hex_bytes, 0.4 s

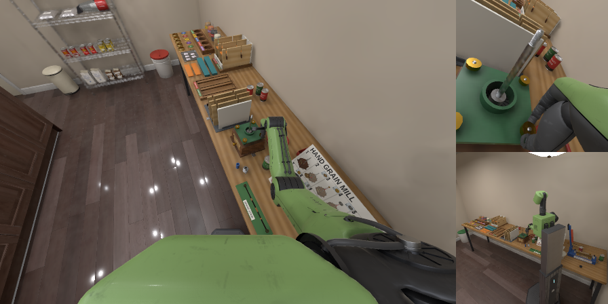R 191 672 540, 1 100 0, 8 0 100, 7, tips 16 31 124, 16 62 126, 7 44 64, -10 42 57. Base. Head 0 58. Camera 803, 0 85 53, 100 0 0

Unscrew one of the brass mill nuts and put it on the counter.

8108028097A55F151CFFF80080080080080080080180D7F97FF80F7EE800800800800800
